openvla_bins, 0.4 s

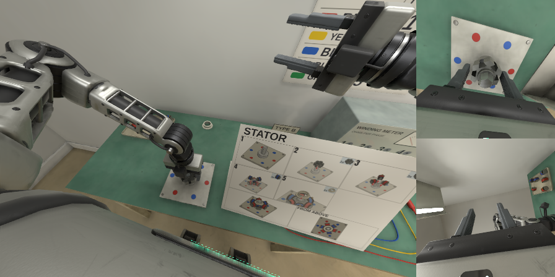R 145 -176 250, -79 -48 39, 0 63 77, 50. L -73 133 504, 1 63 77, 98 16 -15, 68. Base. Head 18 51. Camera 1302, 0 -63 -78

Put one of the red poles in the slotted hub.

128 128 128 128 128 128 116 122 97 107 128 127 127 158 128 128 128 128 128
